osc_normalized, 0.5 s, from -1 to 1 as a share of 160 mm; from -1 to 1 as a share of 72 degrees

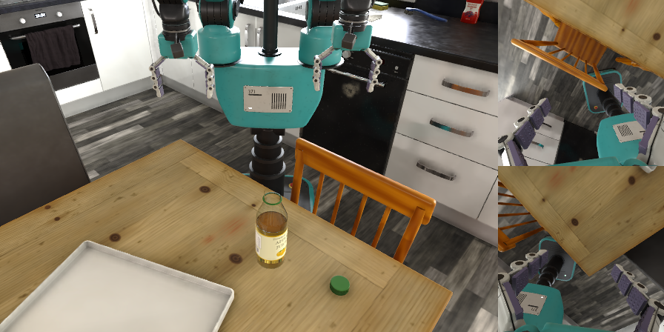R 471 -203 263, 0 0 -100, 0 -100 0, 116. L 457 199 284, 0 0 -100, 0 -100 0, 116. Camera 1331 40 665, -81 -7 -58, -8 100 -1

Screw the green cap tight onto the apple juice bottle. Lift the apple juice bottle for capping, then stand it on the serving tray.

[-0.003, 0.005, -0.275, 0.000, 0.000, 0.000, -1.00, -0.001, 0.005, -0.274, 0.000, 0.000, 0.000, -1.00]
